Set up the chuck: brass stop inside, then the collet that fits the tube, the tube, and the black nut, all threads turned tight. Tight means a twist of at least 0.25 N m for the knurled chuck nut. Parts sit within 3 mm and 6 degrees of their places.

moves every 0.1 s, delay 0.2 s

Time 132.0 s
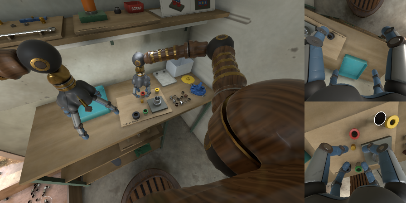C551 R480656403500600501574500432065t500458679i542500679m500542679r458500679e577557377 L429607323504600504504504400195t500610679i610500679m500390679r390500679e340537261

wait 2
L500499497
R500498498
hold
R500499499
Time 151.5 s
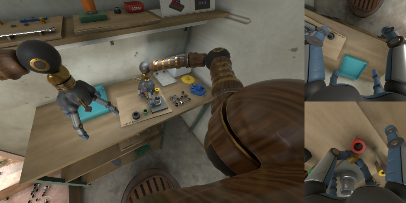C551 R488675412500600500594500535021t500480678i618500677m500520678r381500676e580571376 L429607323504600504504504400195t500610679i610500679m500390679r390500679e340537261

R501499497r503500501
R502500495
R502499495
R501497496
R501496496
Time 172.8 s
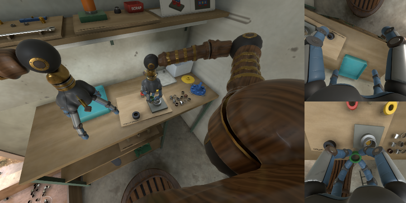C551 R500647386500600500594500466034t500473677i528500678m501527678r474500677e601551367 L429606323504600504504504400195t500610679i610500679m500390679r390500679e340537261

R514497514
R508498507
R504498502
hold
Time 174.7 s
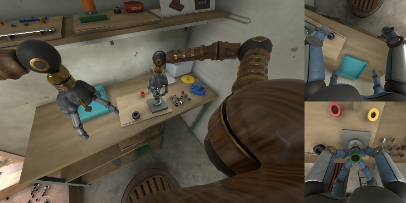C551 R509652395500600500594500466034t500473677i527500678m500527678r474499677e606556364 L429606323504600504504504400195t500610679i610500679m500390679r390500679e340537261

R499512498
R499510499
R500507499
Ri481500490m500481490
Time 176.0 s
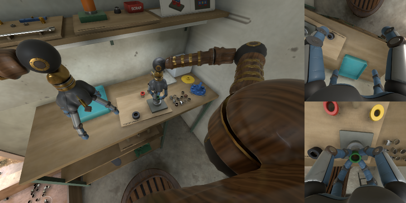C551 R509659395500600500594500466037t500471678i529500678m500528678r472499678e605560365 L429606323504600504504504400195t500610679i610500679m500390679r390500679e340537261

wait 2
Rt500498500i502500500m500503500r497500500
hold
Rt500498501i502500501r497501501
R499494499
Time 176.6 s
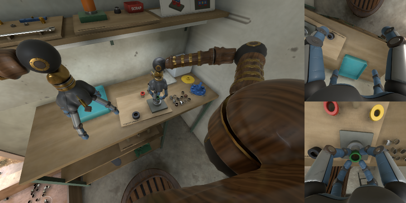C551 R509659395500600500594500466045t500468678i532500678m500532678r468499678e605559365 L429606323504600504504504400195t500610679i610500679m500390679r390500679e340537261

R499489499
R498487502500499500500m500501500r499500500
R496486506500496500500
R492487515500491500500
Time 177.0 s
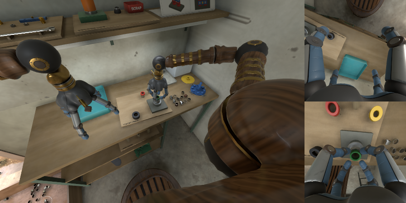C551 R509655395499600500594501467047t500467679i533500679m500533678r467500679e605557365 L429606323504600504504504400195t500610679i610500679m500390679r390500679e340537261

R488489524500487499500
R486491528500485499500
R485491529500484500500
R485492529501484500500
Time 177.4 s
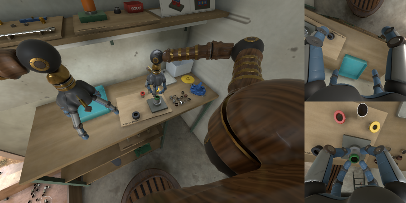C551 R504651405500600500599500484047t500467679i533500679m500534679r466500679e599556368 L429606323504600504504504400195t500610679i610500679m500390679r390500679e340537261

R486493529501484500500
R486493529501484500500
R486493528501484501500
R487494526501485500500
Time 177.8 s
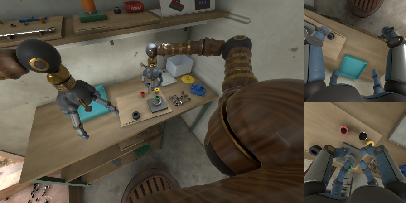C551 R498648419500600499600500509047t500467679i534500679m500534679r466500679e589556373 L429606323504600504504504400195t500610679i610500679m500390679r390500679e340537261

R488494523501487500500
R491495516501491500500
R495497509501494500500
R498498503
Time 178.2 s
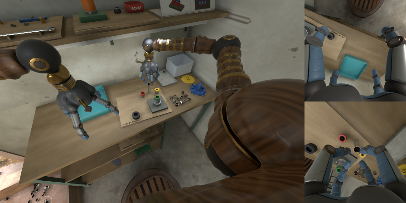C551 R493646430500600499595500530047t500467679i534500679m500534679r466500679e582557376 L429606323504600504504504400195t500610679i610500679m500390679r390500679e340537260

hold
hold
R500503499
R500509499
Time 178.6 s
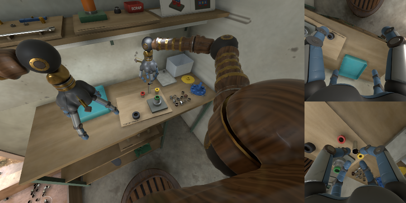C551 R493646430500600500595500531047t500467679i533500679m500534679r466500679e581557376 L429606323504600504504504400195t500610679i610500679m500390679r390500679e340537261

R500518499
R500524499
R500527498
R500527498
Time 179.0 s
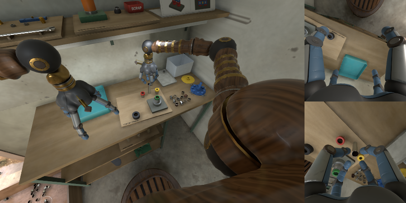C551 R493655430500600500595500531047t500467679i534500679m500534679r466500679e580561377 L429606323504600504504504400195t500610679i610500679m500390679r390500679e340537261

R500522499
R500517499t500503500i497500500m500498500r502500500
R500511499t500509500i491500500m500492500r508500500
R500507498t500512500i487500500m500489500r512500500
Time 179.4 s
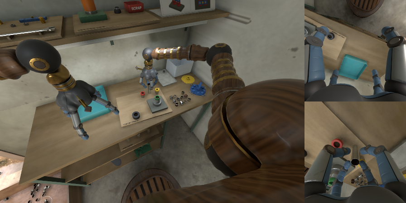C551 R493664431500600500595500531045t500468679i532500679m500533679r467500679e579567377 L429606323504600504504504400195t500610679i610500679m500390679r390500679e340537260

R500503498t500512500i487500500m500488500r512500500
Rt500506500i493500499m500490500r507500500
Rt500504500i495500499m500495500r506500500
Rt500506497i491500496m500493496r508500496
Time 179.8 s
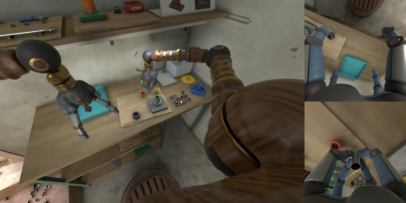C551 R493666430500600500595500531024t500480680i521500680m500523680r478500680e579568377 L429606323504600504504504400195t500610679i610500679m500390679r390500679e340537261

Rt500515491i479500488m500481488r519500488
R500494498t500519488i473500483m500475484r525500484
R501487496t500516491i476500486m500478487r522500487
R504478490t500517490i474500484m499476485r524499486
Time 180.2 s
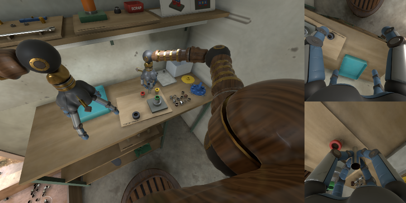C551 R493665430500600500595500531020t500482679i520500679m500521679r480500678e579568377 L429606323504600504504504400195t500610679i610500679m500390679r390500679e340537260

R507470483t500518489i472500482m499473483r526499484
R510463477e517483494
R513461472t500519489
R515464468i472500482
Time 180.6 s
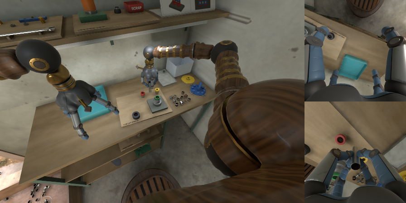C551 R495653424500600501595500531020t500482679i519500679m500521678r480500678e586561374 L429607323504600504504504400195t500610679i610500679m500390679r390500679e340537260

R515469465r527499483
R516475462
R518481460
R516487463
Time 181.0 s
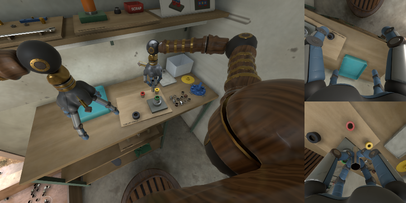C551 R503639407500600501595500531020t500482679i519500679m500521678r480500678e598551369 L429607323504600504504504400195t500610679i610500679m500390679r390500679e340537261

R514492469
R509496479
R505497487
R502498493
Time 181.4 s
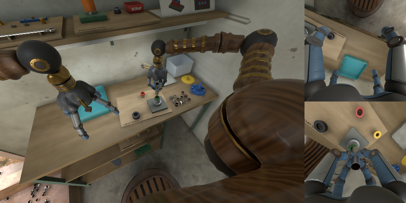C551 R508636396500600501595500531020t500482679i519500679m500521678r480500678e606548363 L429607323504600504504504400195t500610679i610500679m500390679r390500679e340537261

hold
R500498499499500500500
hold
hold
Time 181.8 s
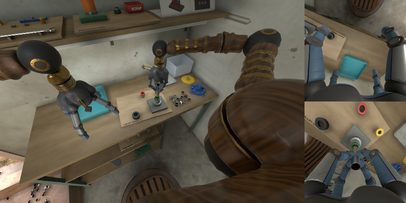C551 R509636395500600500595500531020t500482679i519500679m500521678r480500678e607547362 L429607323504600504504504400195t500610679i610500679m500390679r390500679e340537261

hold
hold
R499501498
R499503499
R498504499
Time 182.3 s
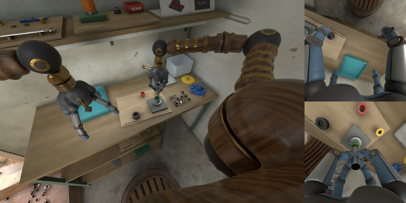C551 R509637395500600499595500531020t500482679i519500679m500521678r480500678e607548363 L429607323504600504504504400195t500610679i610500679m500390679r390500679e340537261

R498504499501500500500
R499504499
R500504498
R500505498
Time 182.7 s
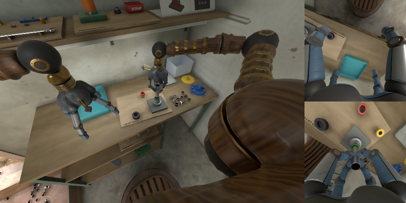C551 R508639395500600500595500531020t500482679i519500679m500521678r480500678e606549363 L429607323504600504504504400195t500610679i610500679m500390679r390500679e340537261

R500505498
R499504499
R499504499
R500504499
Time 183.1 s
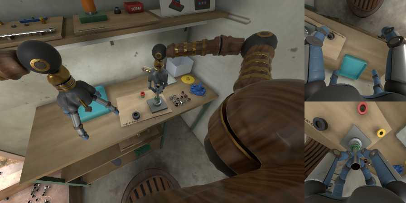C551 R508641395500600500595500531020t500482679i519500679m500521678r480500678e606550363 L429607323504600504504504400195t500610679i610500679m500390679r390500679e340537261

R500504498
R500504498
R499504499r526499484
R499504499
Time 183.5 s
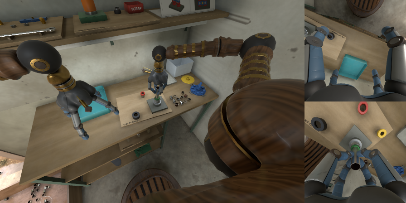C551 R508644395500600500595500531020t500482679i519500679m500521678r480500678e606551364 L429607323504600504504504400195t500610679i610500679m500390679r390500679e340537261

R500504498
R500504498
R500504499
R500504499
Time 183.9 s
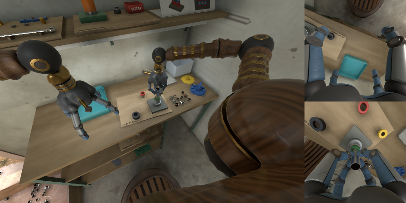C551 R508646395500600500595500531020t500482679i519500679m500521678r480500678e606553364 L429607323504600504504504400195t500610679i610500679m500390679r390500679e340537261

R499505498
R499505498
R500504499
R500504499
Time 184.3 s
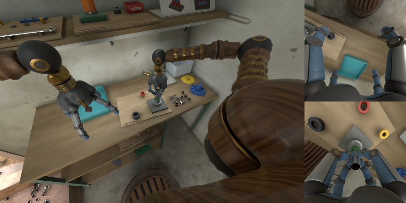C551 R508649395500600500595500531020t500482679i519500679m500521678r480500678e605554364 L429607323504600504504504400195t500610679i610500679m500390679r390500679e340537261

R500504498
R500504498
R500504499
R499504499
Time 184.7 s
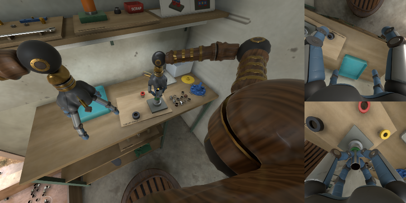C551 R508651395500600500595500531020t500482679i519500679m500521678r480500678e605556364 L429607323504600504504504400195t500610679i610500679m500390679r390500679e340537261

R499504499
R500504499
R500505498
R500503498i472501483m500472483r526498484
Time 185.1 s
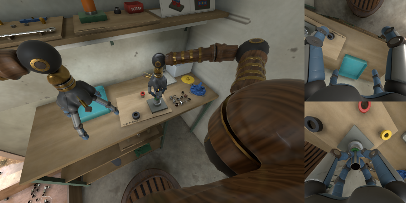C551 R508654395500600500595500531020t500482679i519500679m500521678r480500678e605557365 L429607323504600504504504400195t500610679i610500679m500390679r390500679e340537261

hold
hold
R500501499t500510495i485500492m500485492r514499493
Rt500501500i499500500m500499500r501500500
Rt500499500i501500500m500501500r499500500
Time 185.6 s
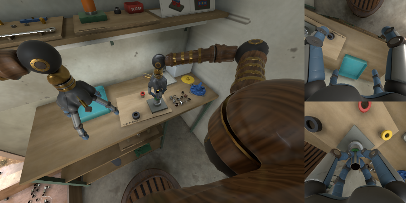C551 R508654395500600500595500531020t500482679i519500679m500521678r480500678e605557365 L429607323504600504504504400195t500610679i610500679m500390679r390500679e340537261

Rt500499500i501500500m500501500r499500500
Rt500498499i502500499m500501499r498500499
Rt500498499i502500499m500502499r498500499
Rt500493500i507500500m500506500r494500500
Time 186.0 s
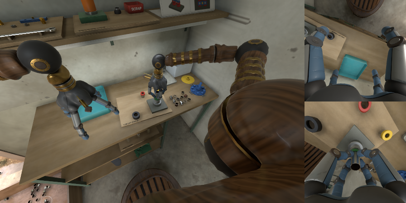C551 R508654395500600500595500531025t500479679i522500679m500524679r477500678e605557365 L429607323504600504504504400195t500610679i610500679m500390679r390500679e340537261

Rt500494500i506500500
Ri504500500m500503500r497500500
Rt500499500i501500500m500499500
R499496498t500495500i505500500m500504500r495500500
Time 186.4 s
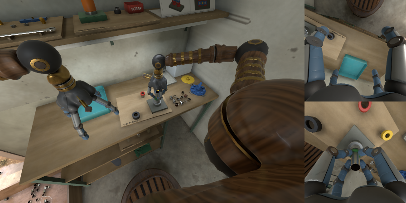C551 R508654395500600500595500531036t500473679i528500679m500528678r472500678e605558365 L429607323504600504504504400195t500610679i610500679m500390679r390500679e340537261

R499490498t500489500i511500500m500510500r489500500
R500482499t500485500i516500500m500516500r485500500
R500473499t500486500i515500500m500515500r485500500
R499470498500499500500t500491500
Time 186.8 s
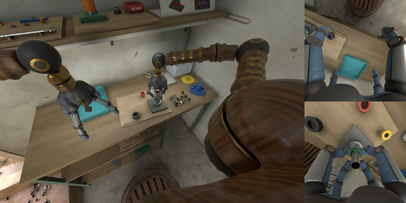C551 R508650395500600500595500531055t500462679i537500679m500537678r463500678e606555364 L429607323504600504504504400195t500610679i610500679m500390679r390500679e340537261

R498475497500498500500
R492481493500496500500
R482485487500492500500
R474487482500488500500
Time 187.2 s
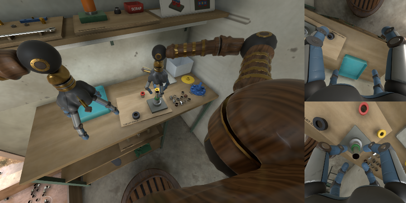C551 R506639393499600501593500536073t500453679i546500679m500546678r453500678e605549364 L429607323504600504504504400195t500610679i610500679m500390679r390500679e340537261

R470488478500485499500e477499513
R469493476500484499500
R469500477499484500500
R471509478499484500500
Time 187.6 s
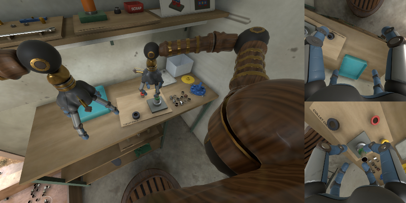C551 R493635384500600501583500556074t500453679i546500679m500546678r453500678e596547369 L429606323504600504504504400195t500610679i610500679m500390679r390500679e340537261

R472517479500484500500
R473523480500483501500
R474527480500483501500
R476529481500483500500
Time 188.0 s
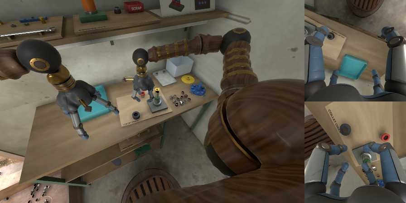C551 R482642377500600500568500573074t500453679i546500679m500546678r453500678e584552375 L429606323504600504504504400195t500610679i610500679m500390679r390500679e340537261

R477530482500482500500
R478528483500483501500
R481526485500485501500
R487521489500489501500
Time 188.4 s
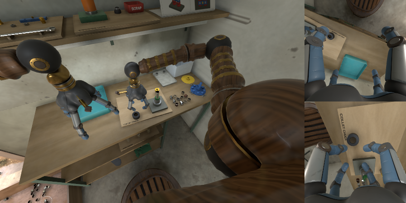C551 R471657368500600500544500590074t500453679i547500679m500546678r453500678e572560379 L429606323504600504504504400195t500610679i610500679m500390679r390500679e341537261

R492514493500493501500
R497507496501496500500
hold
hold
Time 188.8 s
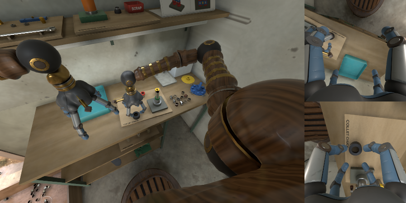C551 R467662366500600500535500594074t500453679i547500679m500546678r453500678e567564380 L429606323504600504504504400195t500610679i610500679m500390679r390500679e340537261

hold
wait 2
R501500500
hold
hold
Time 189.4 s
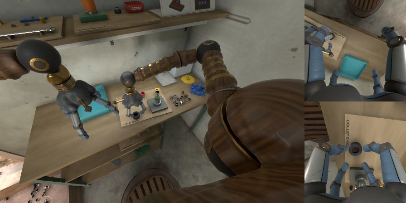C551 R467663366500600500535500594074t500453679i546500679m500546678r453500678e567564380 L429606323504600504504504400195t500610679i610500679m500390679r390500679e340537261

hold
R500504499
R501511499
R501521499
R500527499
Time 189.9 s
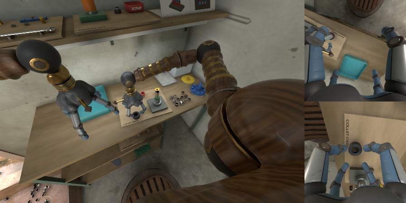C551 R467664366500600500535500594074t500453679i547500679m500546678r453500678e566566380 L429606323504600504504504400195t500610679i610500679m500390679r390500679e340537261

R500525499
R501521499t500502500i498500500m500498500r502500500
R501515499t500508500i492500500m500493500r507500500
R500510499500500501500t500512500i488500500m500489500r511500500
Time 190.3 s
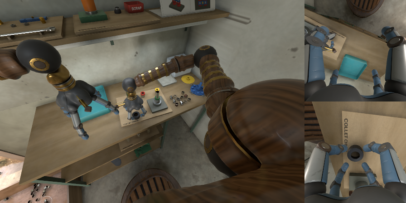C551 R468675366500600500535500594074t500453679i546500679m500546678r453500678e565572380 L429606323504600504504504400195t500610679i610500679m500390679r390500679e340537261

R500504499t500507500m500490500r510500500
Rt500507497i489500496m500489496r511500496
Rt500516492i477500488m500476488r523500489
Rt500525487i465500480m500465480r534500481
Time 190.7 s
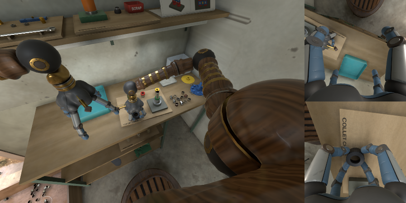C551 R468679366500600500535500594055t500463679i537500679m500538679r462500679e565574380 L429606323504600504504504400195t500610679i610500679m500390679r390500679e340537261

R500498499t500528485i461500477m500462477r538500478
R501493499500498500500i461500476m500461477r539500477e501500500
R502487500500496500500t500528485e502495500
R506480503500491500500i460501476m499461477e506487500
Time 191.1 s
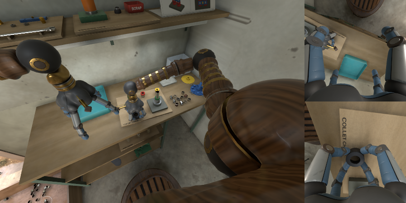C551 R468679366500600500535500594051t500465677i535500677m501536677r464500677e566574380 L429606323504600504504504400195t500610679i610500679m500390679r390500679e341537261

R510474506500487500500e511481499
R513473507500485500500e513481498
R512474508500483500500
R513476508500482500500
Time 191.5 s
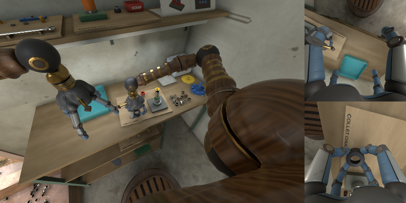C551 R471668369499600500517500599051t500465677i535500677m500536677r464500677e571566379 L429606323504600505504504400195t500610679i610500679m500390679r390500679e340537261

R513475508500483500500
R513476508500483499500
R513476508500483499500
R513476508500483500500
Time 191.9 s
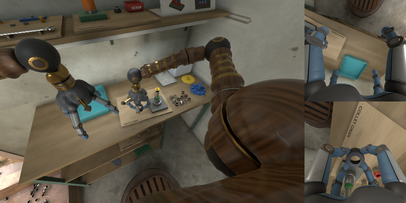C551 R476659372499600500493500600051t500465677i535500677m500536677r464500677e577557377 L429606323504600504504504400195t500610679i610500679m500390679r390500679e340537261

R514476508500483500500
R515477509500483500500r539498477
R515478510500483499500
R516480511500483499500
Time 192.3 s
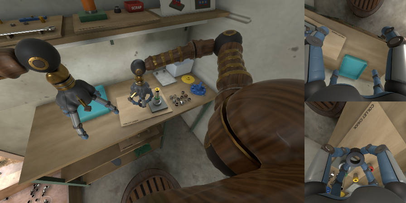C551 R482648376499600500467500594051t500465677i535500677m500536677r464500677e585550374 L429606323504600504504504400195t500610679i610500679m500390679r390500679e340537261

R518482511500483500500
R519483512500483500500
R520484512500483500500
R521486513500483500500
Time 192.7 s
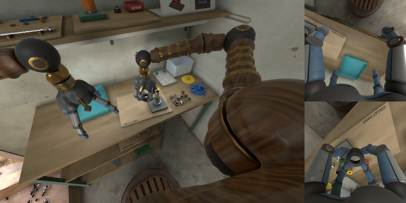C551 R490640382500600500443500582051t500465677i535500677m500536677r464500677e592546370 L429606323504600504504504400195t500610679i610500679m500390679r390500679e340537261

R521488514500483499500
R521490514500483499500
R521491514501483500500
R521493513501483500500
